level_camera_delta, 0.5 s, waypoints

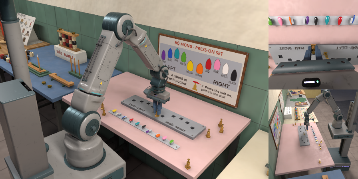R 122 690 1116, 0 100 0, -78 0 63, 12. Base. Camera 1581, 0 45 89, 100 -1 0

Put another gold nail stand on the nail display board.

R534515543501490500488 B500500500
